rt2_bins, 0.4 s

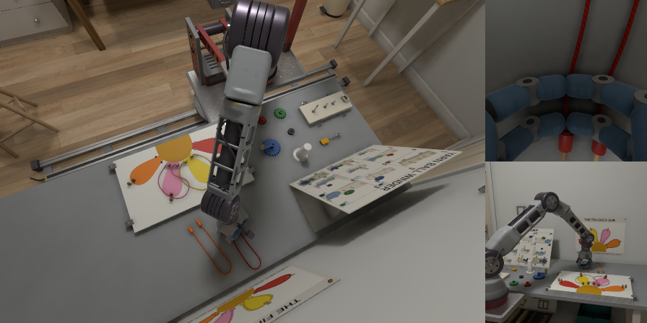R 873 -359 7, 24 12 -96, 45 -90 0, 0, tips 18 -6 132, 18 6 133, -18 7 132, -18 -8 132. Base. Camera 891 -418 790, -27 22 -94, 42 90 9

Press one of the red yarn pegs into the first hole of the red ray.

0 127 127 167 136 112 131 255 128 130 125 128 123 124 128 119 124 128 136 124 128 128 128
